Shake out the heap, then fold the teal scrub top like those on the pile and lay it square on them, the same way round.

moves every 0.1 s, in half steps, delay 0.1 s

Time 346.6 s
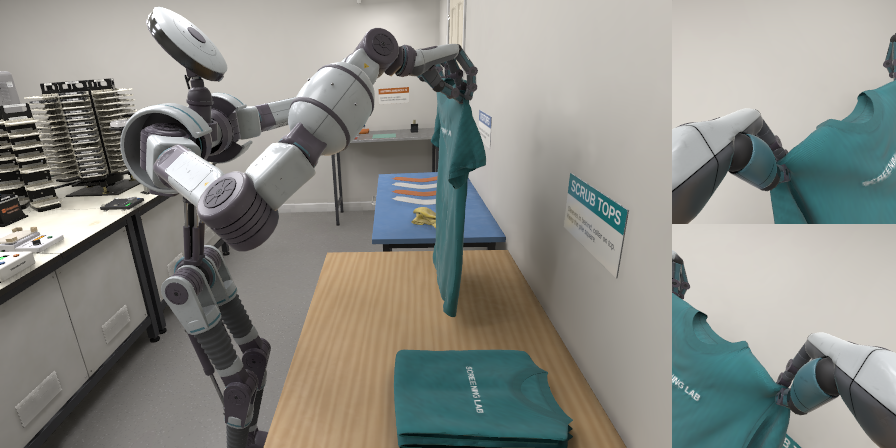C520 R575523522561577519574436523000t521549654i531565656m504559653e450563442 L585524621554578468430563534000t518451653i530438655m504439654e475544734

R555500490500504494500 L556498496501502492500
R553500491500504494500 L556500498501502492500
R553502491502502494500 L554502497499500492500e519502479
R557504492503500492500 L556504496498500494500
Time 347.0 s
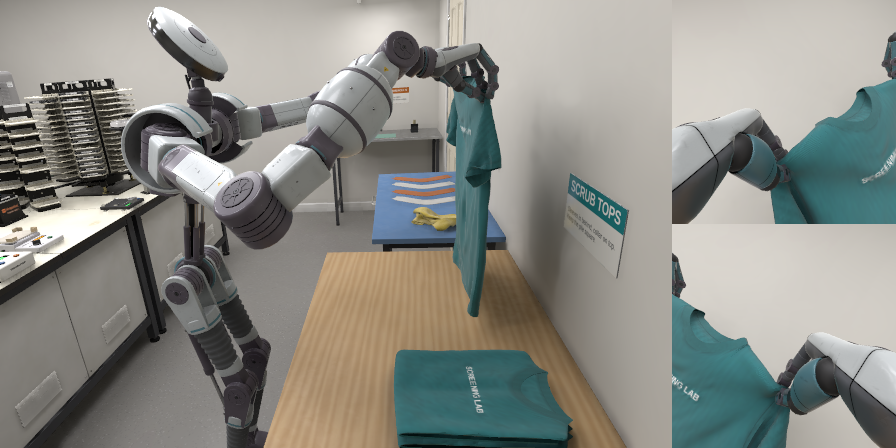C520 R586524520563575518572434521000t521549654i531565656m504559653e456564447 L597524620558575468434566535000t518451653i530438655m504439654e480545729

R557506490503500492500 L556504496496500494500
R557508492501502492500 L557506494496500494500
R557506492501502492500 L556508496497500492500
R557504494503500492500e523500522 L557504494497500492500
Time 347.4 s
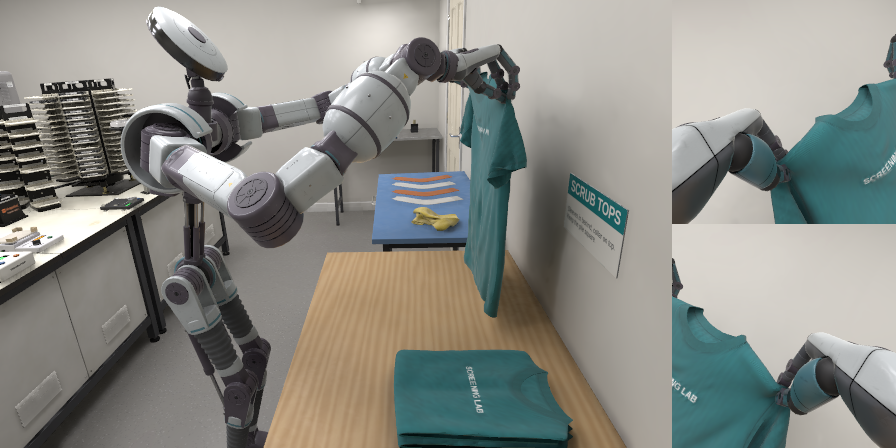C520 R598525519567572519569431520000t521549654i531565656m504559653e461566451 L609525619561572466436569534000t518451653i530438655m504439654e485546724

R555504492503500492500 L556504496496500494500
R555504492 L555504493496500494500
R555508492502502494500 L554506495496498494500
R557506492503502492500 L556508496496498494500e524504469
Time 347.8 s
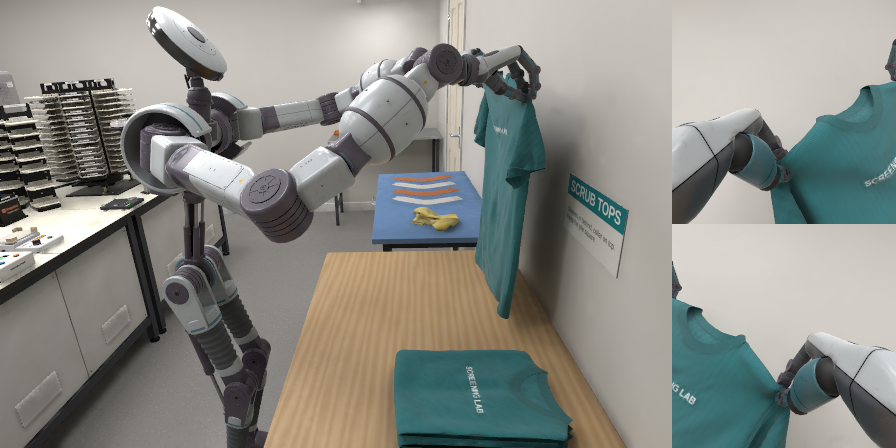C520 R610525517569569520567428519000t521549654i531565656m504559653e466566456 L620526618563569465439573533000t518451653i530438655m504439653e490547718

R557506492501500492500 L558506496497500492500e522500469
R553504491501500492500 L556506496
R543502493 L544504497498500494500
R530504496502502494500 L530500498
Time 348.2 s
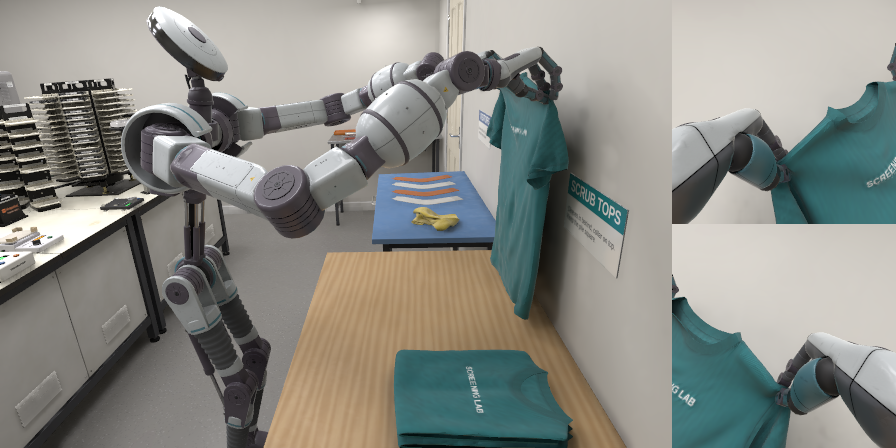C520 R621526516573566521563424518000t521549654i531565656m504559653e472566462 L632527617566566464442575531000t518451653i530438655m504439653e494548712

R516502497 L516502499498498496500
R504498498500500498500
hold
hold
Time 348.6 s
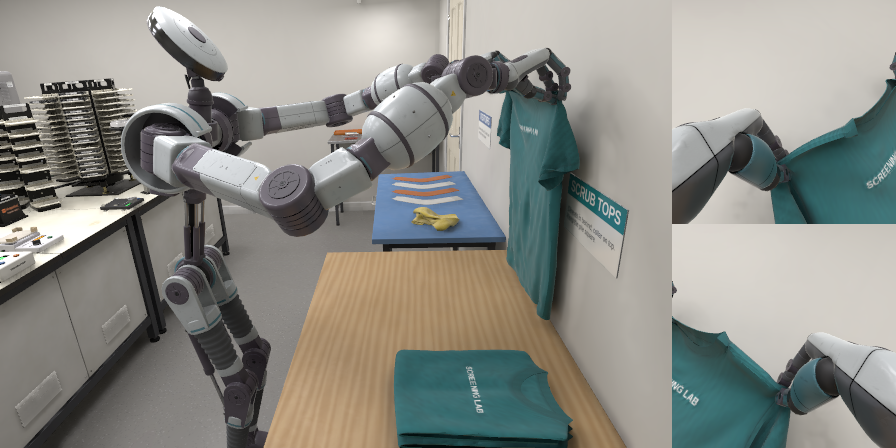C520 R624527515574564521562423518000t521549654i531564656m504559653e474566464 L636527617568564464443577530000t518451653i530438655m504439653e496548709

hold
R500502500 L500500500
hold
R500502500
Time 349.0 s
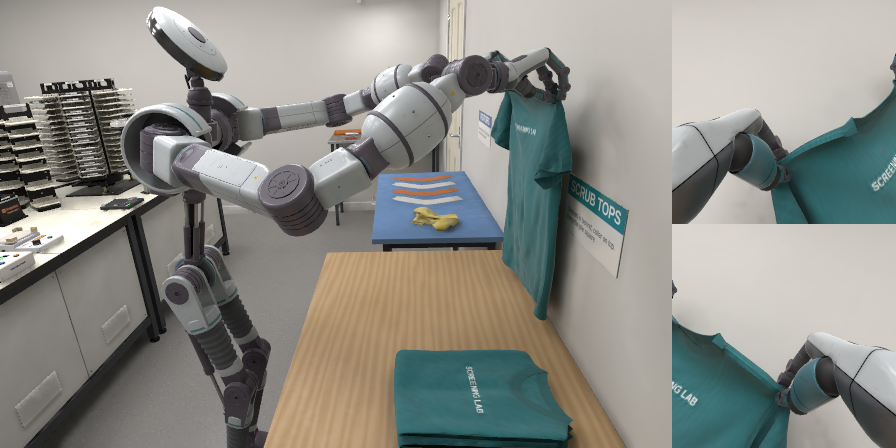C520 R624527515574564521562423518000t521549654i531564656m504559653e474566464 L635527617568564464443577530000t518451653i530438655m504439653e496549709

R500502500
hold
hold
hold
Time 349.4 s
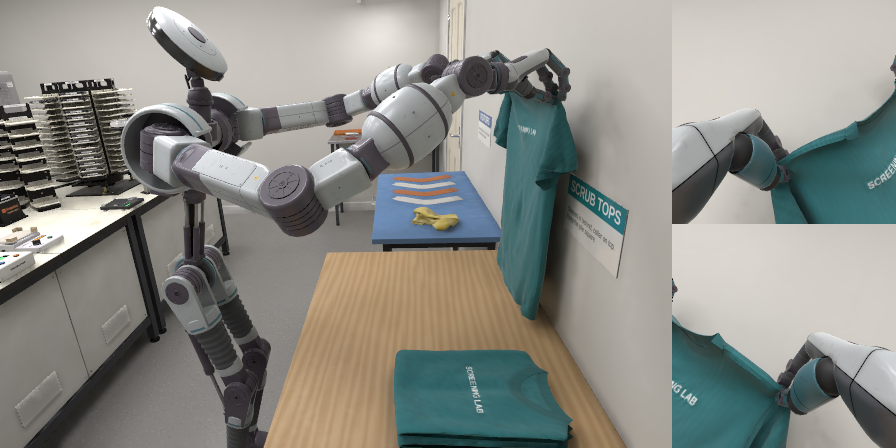C520 R624527515574564521562423517000t521549654i531564656m504559653e474566464 L635527617568564464443577530000t518451653i530438655m504439653e496548709

L498502500
R496510500 L496512500
R492524501 L492524501
R486542501 L486540503
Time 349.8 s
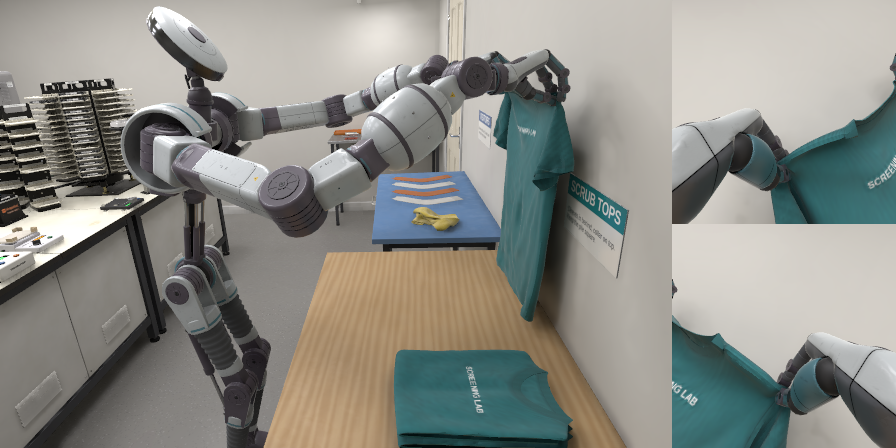C520 R624528515574564521562423517000t521549654i531564656m504559653e473567464 L635529617568564464443577530000t518451653i530438655m504439653e496549709

R480550503 L480548503
R470548502500500502500 L470548502500502502500
R462542506498500504500 L462540504502502504500
R454532505498500506500e468516472 L453532507504500506500
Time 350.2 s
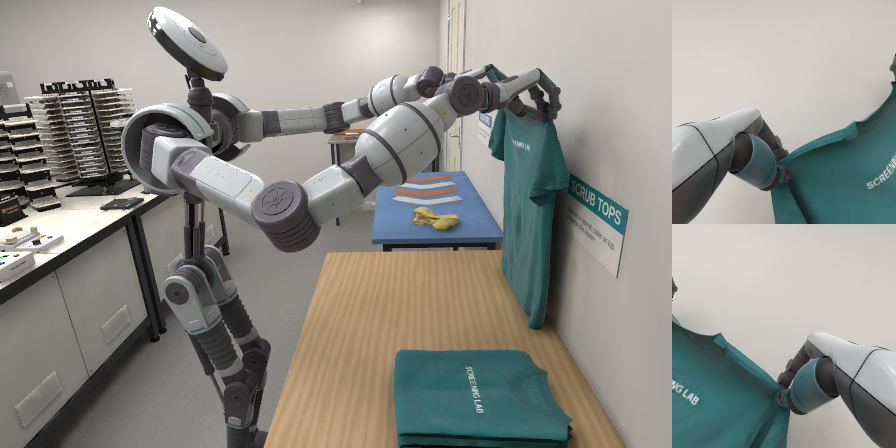C520 R619538516573565521563424517000t521549654i531564656m504559653e469573461 L630538617567565464443576531000t518451653i530438655m504439653e494556713

R447532507497500508500e466512470 L447532507503500508500e476508535
R445532507497500510500 L445530507503500508500e474504536
R447530507497498510500 L447530507505500508500
R449530507499498510500 L449532507505502508500
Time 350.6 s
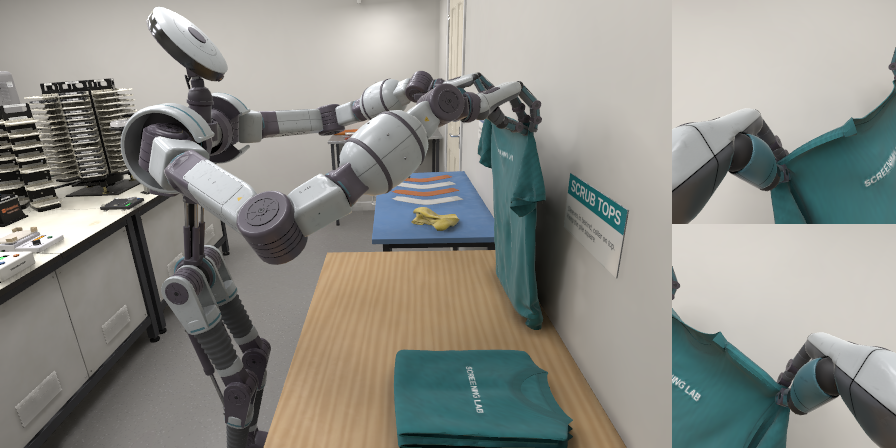C520 R609545517570569519566427519000t521549654i531565656m504559653e463577456 L620545619564569466439573532000t518451653i530438655m504439653e489559719

R450532505499500510500 L450532505503502508500
R449530507497500508500 L450530505503500508500
R447530507497500508500 L448528505503500508500
R449530507497498510500 L447530507505500508500
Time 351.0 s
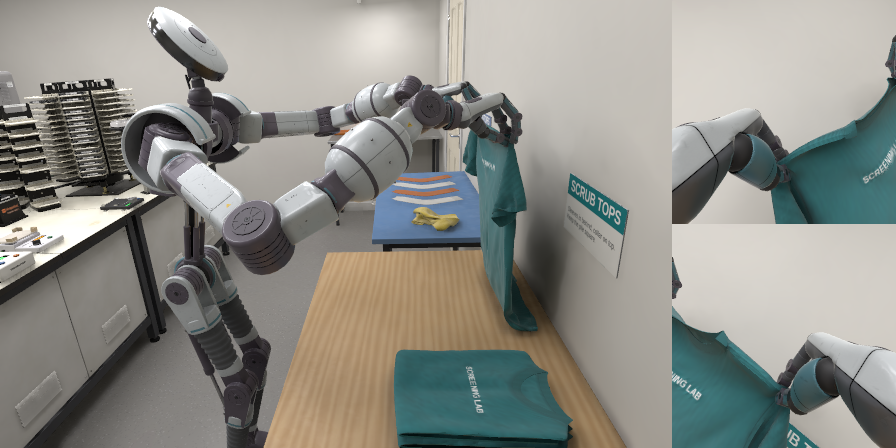C520 R599551518566573518570431520000t521549654i531565656m504559653e456580451 L610551620560573467435568534000t518451653i530438655m504439654e484561725

R450532505497500510500 L447532507505502508500
R449532507497500510500 L450532505505502508500
R449534507497500510500 L450534505503500508500e474496526
R449532507497498510500 L450534505503500508500
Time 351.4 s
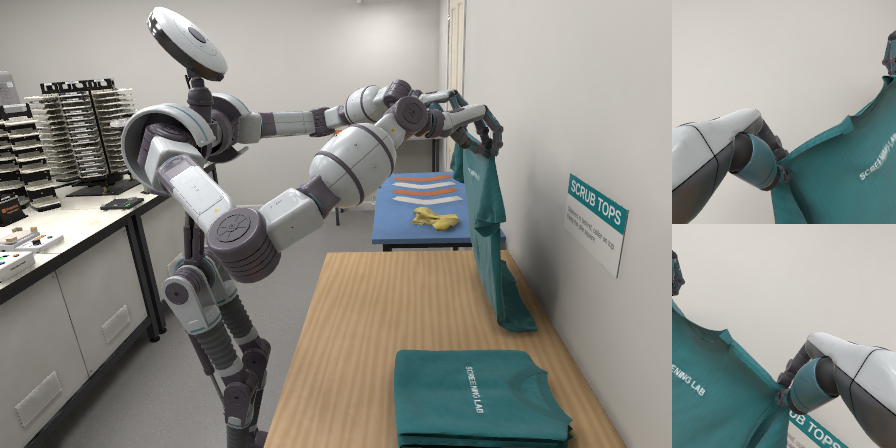C520 R588558519561577517574436521000t521549654i531565656m504559653e450582446 L599558621556577470432564537000t518451653i530438655m504439654e478562731

R450530505497500510500e467496478 L449530507505500508500
R449530507499500510500e467496478 L449532507505500510500
R451532507497500510500e469498480 L452530505505500508500
R460528505e475500486 L460528503503502508500
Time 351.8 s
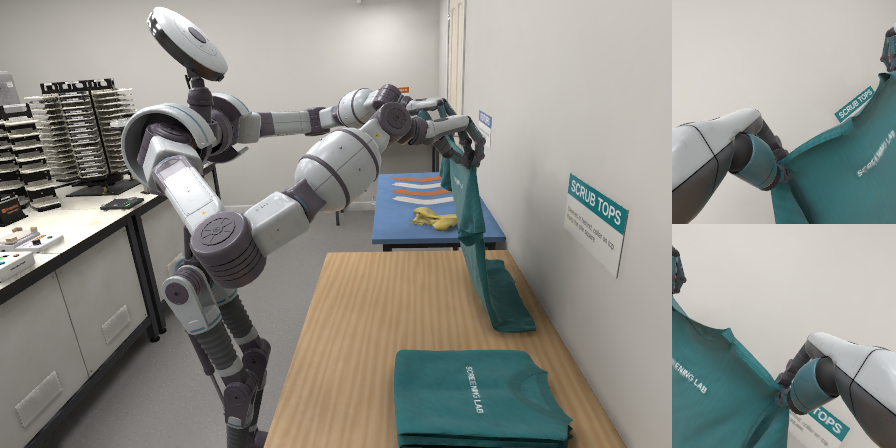C520 R577564520557581516578441522000t521549654i531565656m504559653e443582442 L588565622552581472428559538000t518451653i530438655m504439654e473561736

R472518502498500506500 L470518502
R486508501 L484508503502500504500
L494506502502500502500
R500502500
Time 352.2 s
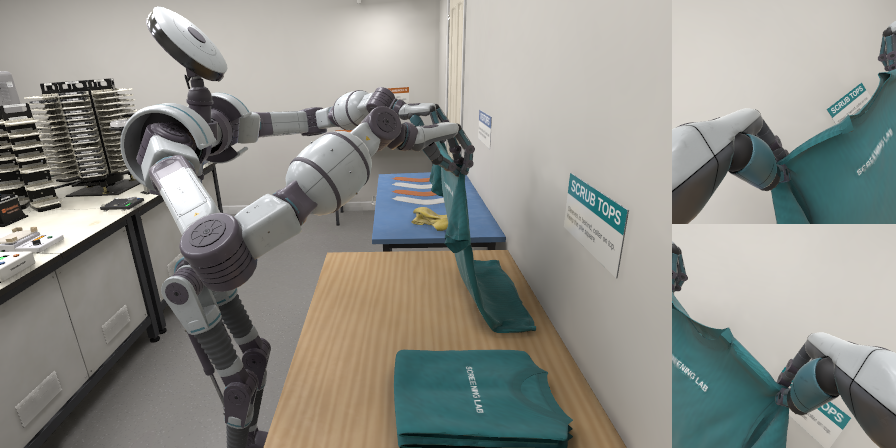C520 R572568521554583515580444522000t521549654i531565656m504559653e439582440 L583568623549583473427556539000t518451653i530438655m504439654e470561738

hold
hold
hold
hold
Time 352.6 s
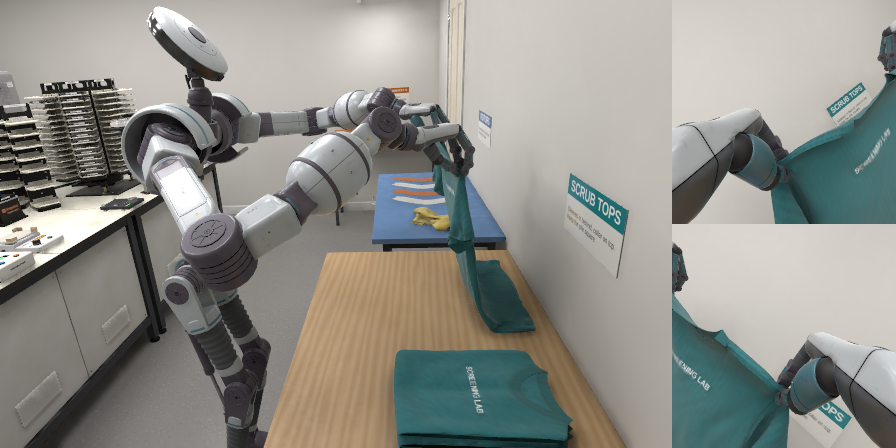C520 R572568521554583515580444522000t521549654i531565656m504559653e439582440 L583568623549583473427556539000t518451653i530438655m504439654e470561738

R498498500 L500498500
hold
hold
hold
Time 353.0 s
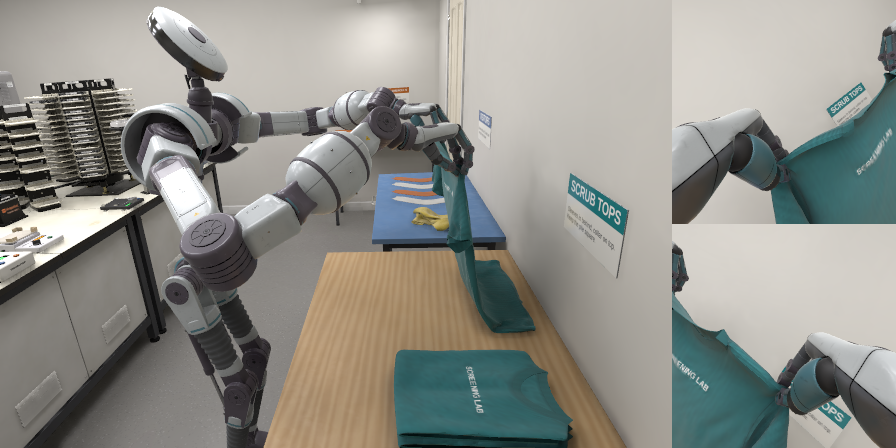C520 R572568521554583515580444522000t521549654i531565656m504559653e439582440 L583568623549583473427556539000t518451653i530438655m504439654e470561738

hold
hold
hold
hold
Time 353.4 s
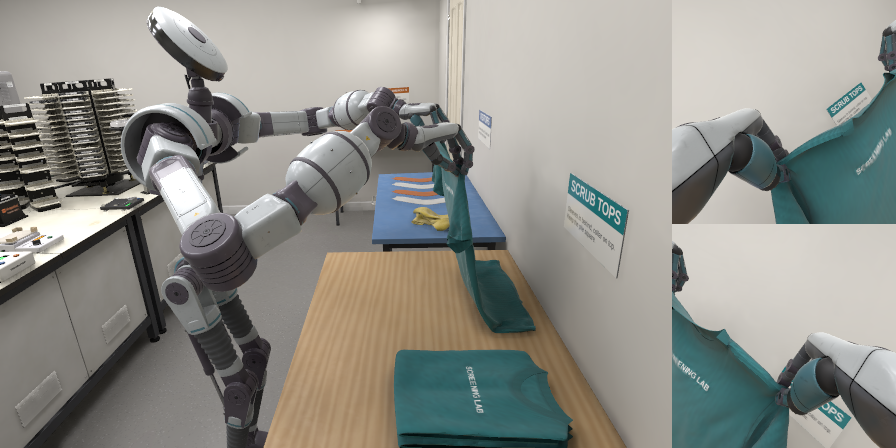C520 R572568521554583515580444522000t521549654i531565656m504559653e439582440 L583568623549583473427556539000t518451653i530438655m504439654e470561738

hold
hold
hold
hold
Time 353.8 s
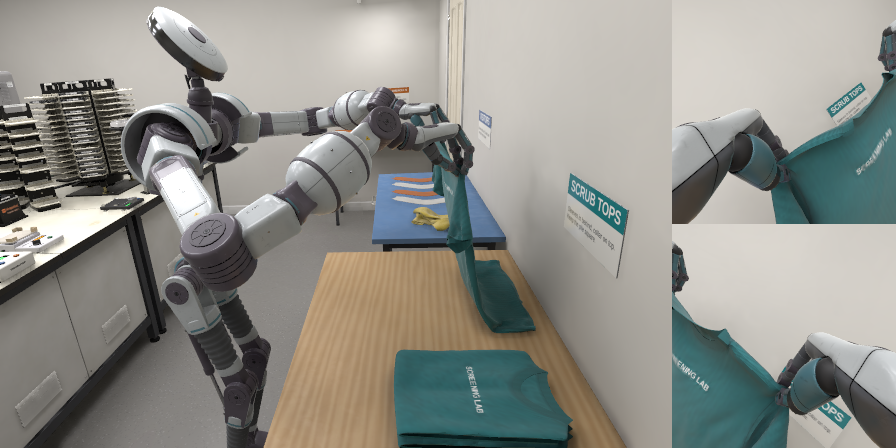C520 R572568521554583515580444522000t521549654i531565656m504559653e439582440 L583568623549583473427556539000t518451653i530438655m504439654e470561738

hold
hold
hold
hold
R490508501500500502500 L490508501500500502500
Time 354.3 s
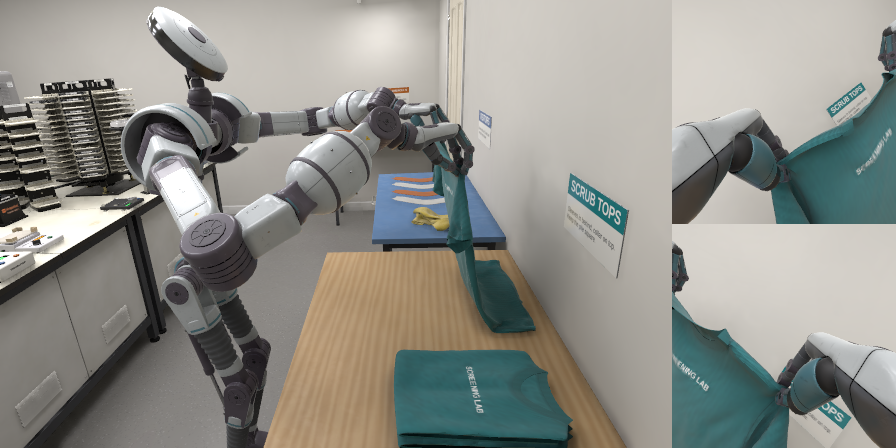C520 R572568521554583515580444522000t521549654i531565656m504559653e439582440 L583568623549583473427556539000t518451653i530438655m504439654e470561738

R480518503 L480518503502500504500
R468530504500500506500 L468530504504500504500
R460536505498500506500 L460536503504500506500
R455540507497500508500 L454542505504500506500
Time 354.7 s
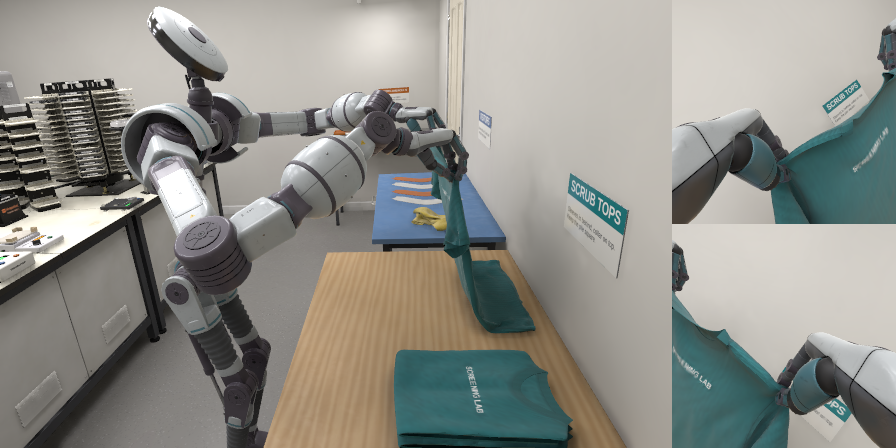C520 R568572521552584515581446523000t521549654i531565656m504559653e436582439 L579572623547584474426554540000t518451653i530438655m504439654e468562740

R456544505497500508500 L454542505503500508500
R456542505497500508500 L456544505503500508500
R456544505497498508500 L456542505503500508500
R456544505497498510500 L456544505506500506500
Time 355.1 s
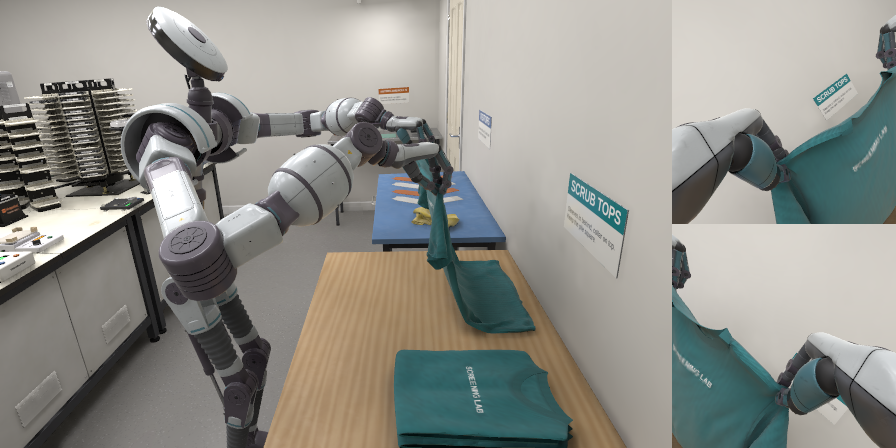C520 R558581523548587513584450523000t521549654i531565656m504559653e430584436 L569581624543587476423549541000t518451653i530438655m504439654e463564743

R456542505499500510500 L458542503506500506500
R464534506499500508500 L464534504504500506500
R474526502 L474526504502500506500
R486512503 L486512503
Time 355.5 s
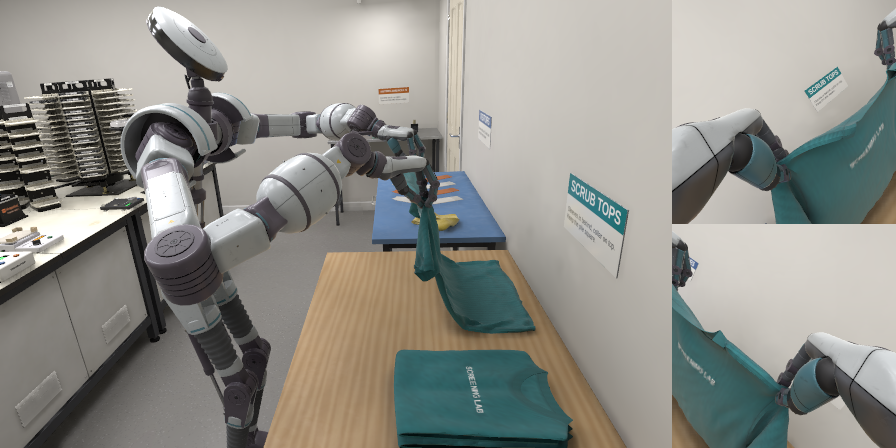C520 R550589523543589512586455524000t521549654i531565656m504559653e424584434 L561589625539589479421545542000t518450653i530438655m504439654e459565745

R496506502500500502500
hold
R502500498
hold
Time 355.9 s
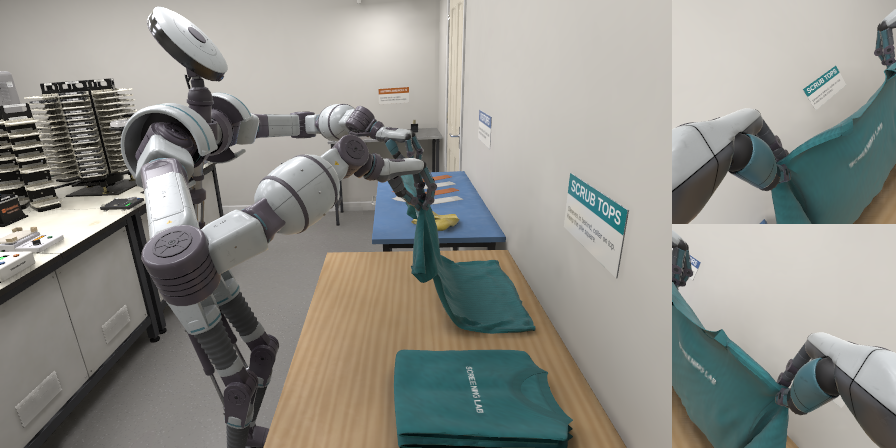C520 R549590524542590512586456524000t521549654i531565656m504559653e423584433 L560590625539590479421544542000t518450653i530438655m504439654e458565746

hold
hold
L500500500 B497500500
B485500500
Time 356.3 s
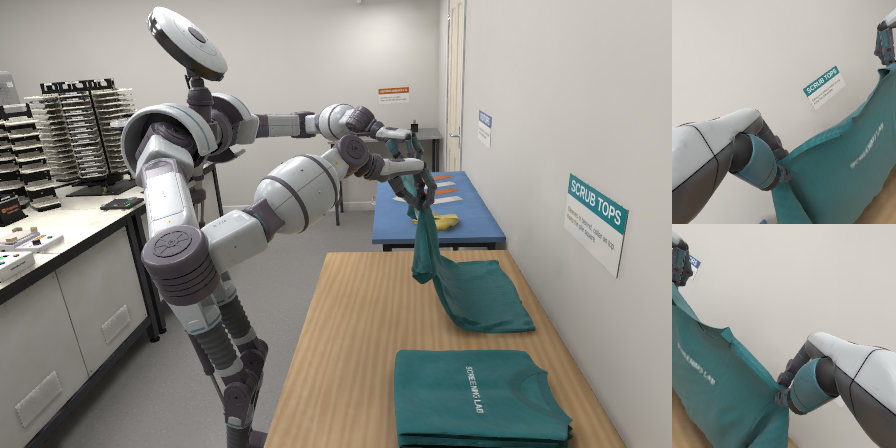C520 R549590524542590512586456524000t521549654i531565656m504559653e423584433 L560590625538590479421544542000t518450653i530438655m504439654e458565746

B469500500
B457500500
B456500500
B466500500
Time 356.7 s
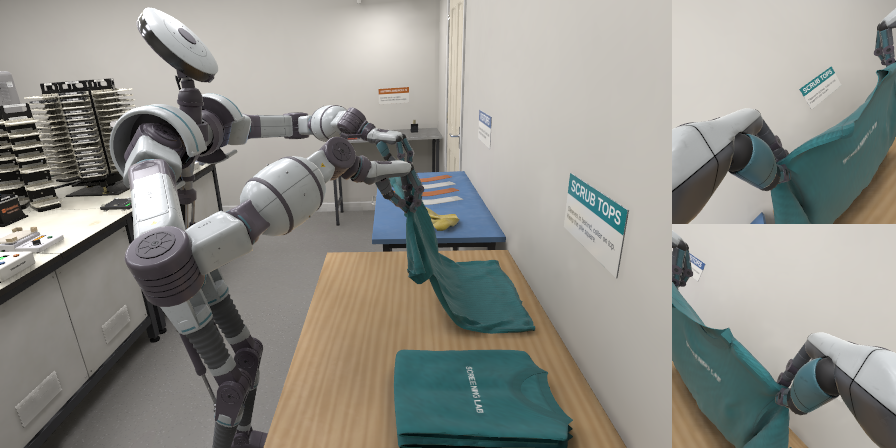C520 R538591525542590512587456524000t521549654i531565656m504559653e413584434 L549591626538590479421544542000t518450653i530438655m504439654e448565747

hold
hold
hold
hold
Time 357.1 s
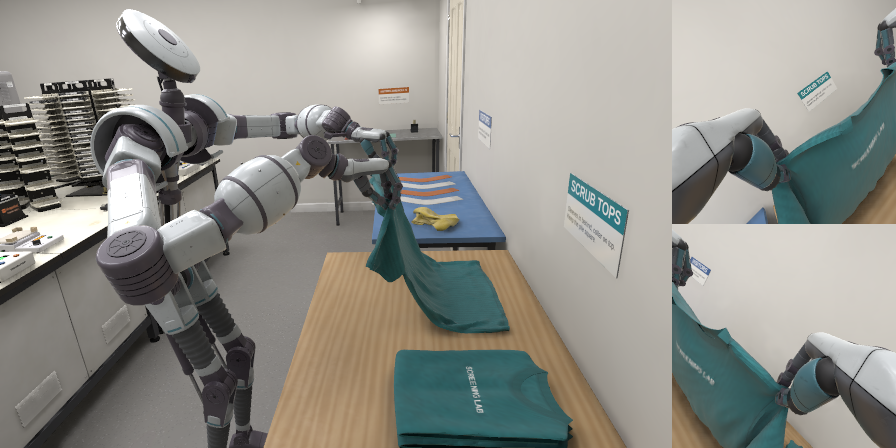C520 R530590526543590512586456524000t521549654i531565656m504559653e404584435 L541590627539590479421544542000t518451653i530438655m504439654e439565748

hold
hold
hold
hold
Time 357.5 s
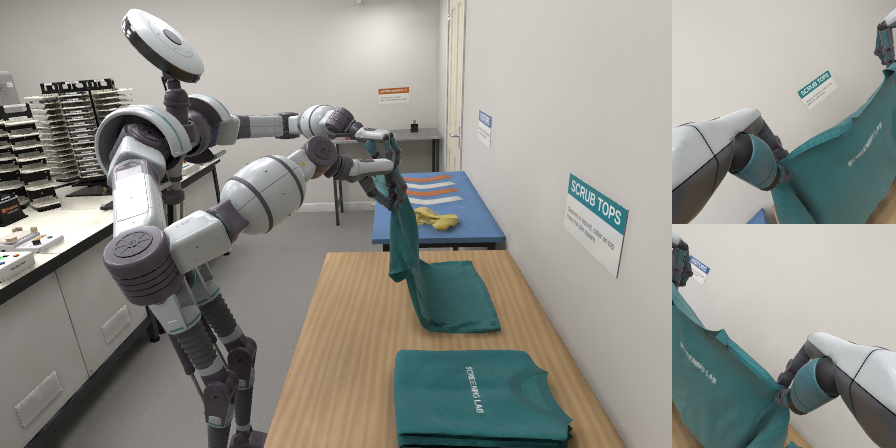C520 R530589526543590512586456524000t521549654i531565656m504559653e405584435 L541589627539590479421544542000t518451653i530438655m504439654e440565748

hold
hold
R498498500 L498500500
hold
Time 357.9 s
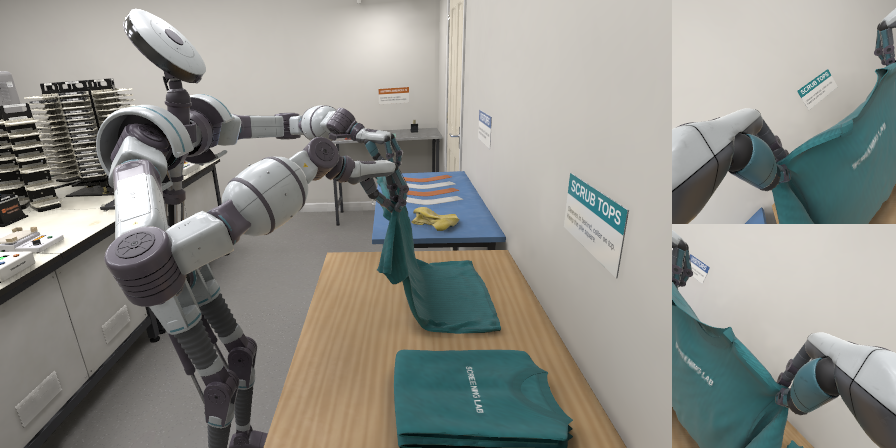C520 R532591526542590512587456524000t521549654i531565656m504559653e405584435 L543591627538590479421544542000t518451653i530438655m504439654e440565748

R494500502 L494500502
R492512501 L494510502
R488524501500500502500 L488524501502500502500
R478536503500500504500 L476538502502500504500
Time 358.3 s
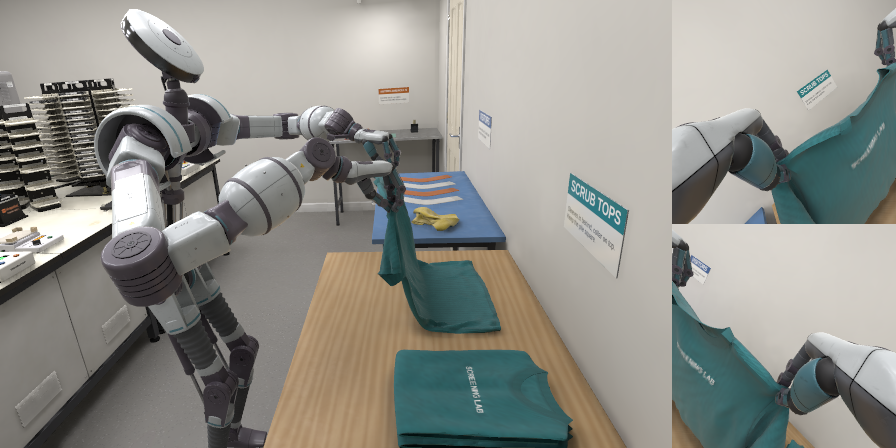C520 R529592526542590512587456524000t521549654i531565656m504559653e404584435 L541592627538590479421544542000t518450653i530438655m504439654e439565748

R468542504498500504500 L466542504
R460548505498500504500 L462546506502500502500
R462548506 L462548504504500504500
R464550504500500504500 L466550504
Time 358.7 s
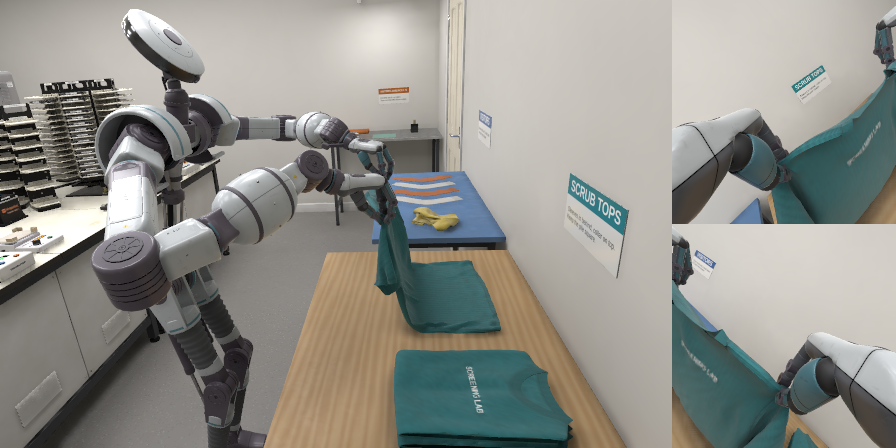C520 R523601527540591511588458525000t521549654i531565656m504559653e399586434 L534601628537591480420542543000t518450653i530438655m504439654e436567750

R466552502 L466552502502500504500
R466550504498500506500 L466552504502500504500
R464550506 L464548504504500504500
R464548506498500504500 L464548504
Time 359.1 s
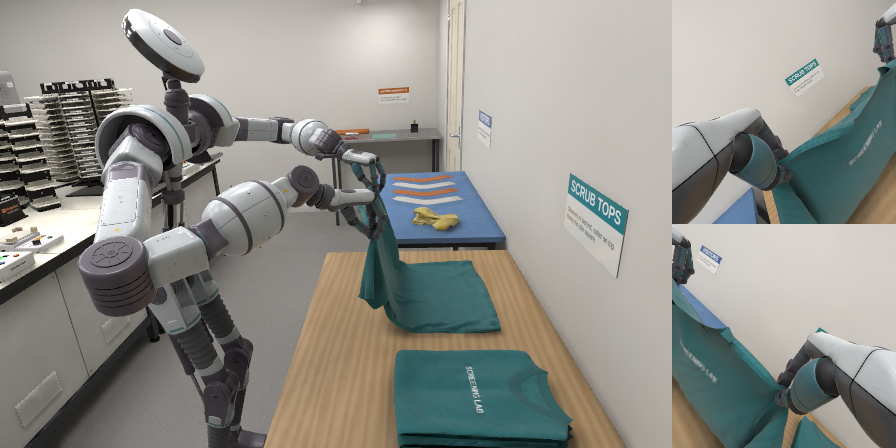C520 R516611527537592510589461525000t521549654i531565656m504559653e393587432 L527611629534592481419539543000t518450653i530438655m504439654e432570752

R462548506500500504500 L464548504502500504500e483504509
R462548504 L462548504e481502509
R462548504500500502500 L462548506502500502500
R462548504500500502500 L462548506502500502500
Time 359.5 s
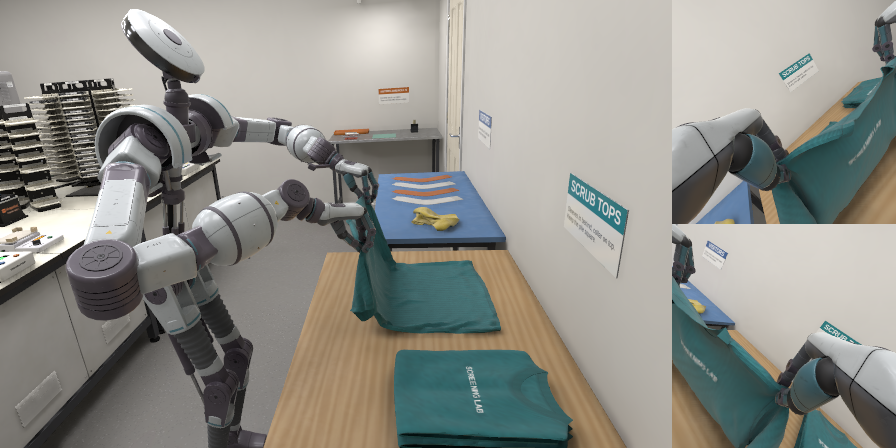C520 R508621528536593510589463525000t521549654i531565656m504559653e387588432 L519621629532593482418537544000t518450653i530438655m504439654e428571753

R462548506500500504500e474498494 L462548504
R462548506 L462546504502500502500
R462548506 L462548504
R460550503498500502500 L462548506502500504500
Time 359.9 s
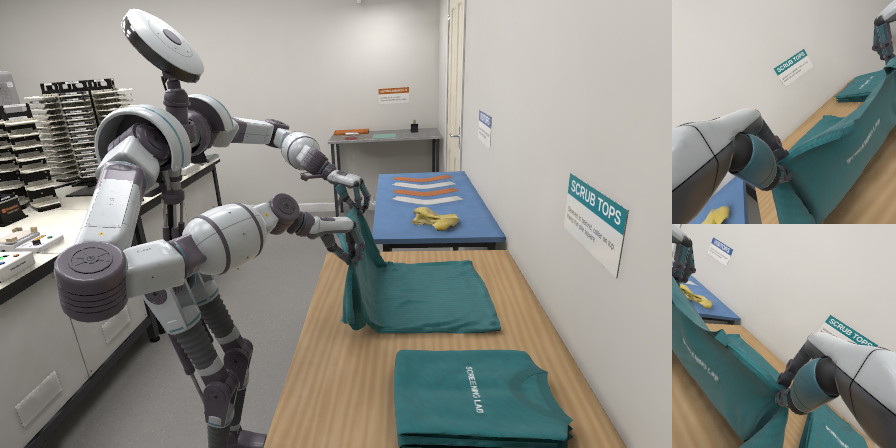C520 R501631529534593510590464525000t521549654i531565656m504559653e381588431 L512631630532593484418536544000t518450653i530438655m504439654e424573755

R462546504498500504500 L464546504
R470536504 L470536504
R480526503 L478528503
R490514501 L490514501
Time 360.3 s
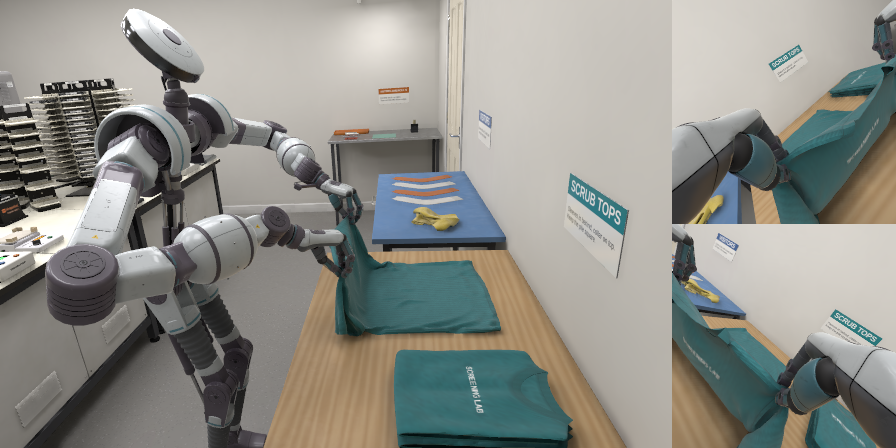C520 R494639530533594509590466525000t521549654i531565656m504559653e376589430 L505639631530594484417534544000t518450653i530438655m504439654e421576756

hold
R500500500
hold
hold
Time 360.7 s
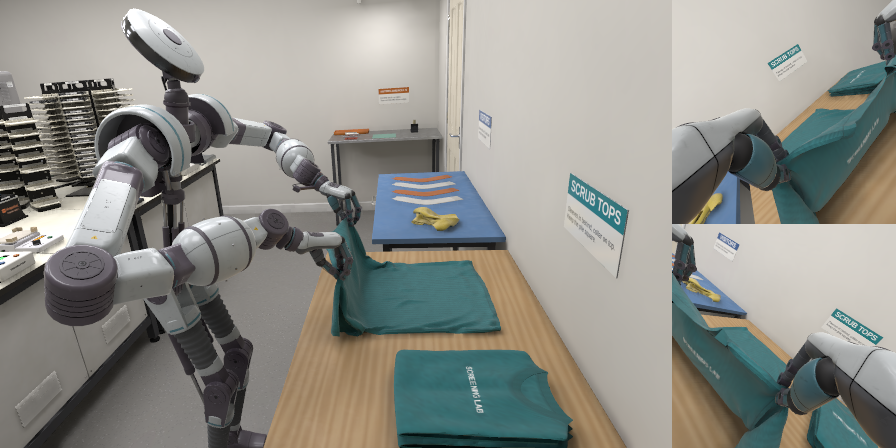C520 R493640530533594509590466525000t521549654i531565656m504559653e375590430 L504640631530594484417534544000t518450653i530438655m504439654e420576756

hold
hold
hold
hold
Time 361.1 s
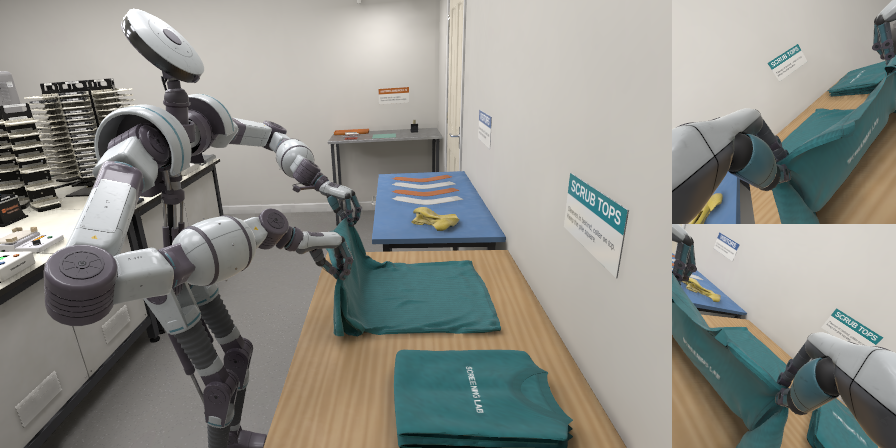C520 R493640530533594509590466525000t521549654i531565656m504559653e376590430 L504640631530594484417534544000t518450653i530438655m504439654e420576756

hold
hold
hold
hold
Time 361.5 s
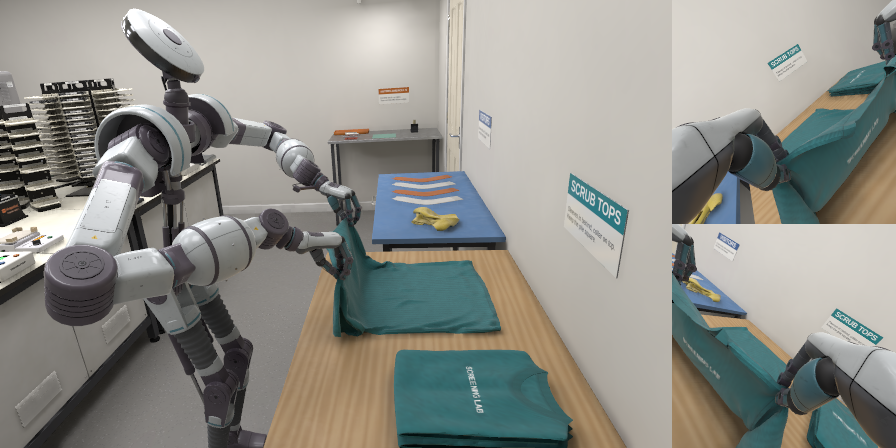C520 R493640530533594509590466525000t521549654i531565656m504559653e376590430 L504640631530594484417534544000t518450653i530438655m504439654e420576756

hold
hold
hold
hold
